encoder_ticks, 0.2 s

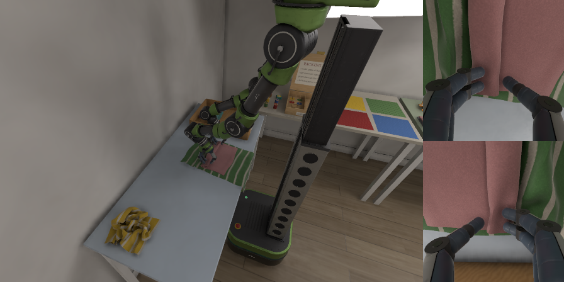R joints -16 14 51 12 -108 16, 400 -101 836, -8 0 -100, 100 0 -8, 26, tips 0 -22 145, 12 21 147, -12 21 147. L joints -18 16 48 13 -107 17, 405 89 835, -9 0 -100, -100 0 9, 25, tips 0 22 146, 12 -21 147, -12 -21 146. Torso joints 844. Base. Camera 74 888 1760, 27 -70 -66, -93 -36 0
1861,2209,2629,2187,816,2228,26,0,-22,145,12,21,147,-12,21,147,1845,2230,2598,2194,828,2239,25,0,22,146,12,-21,147,-12,-21,146,844,0,0,2048

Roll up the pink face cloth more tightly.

1860,2211,2625,2187,816,2229,26,0,-22,146,12,21,147,-12,21,147,1846,2231,2596,2195,827,2237,25,0,22,146,12,-22,147,-12,-20,146,844,0,0,2048
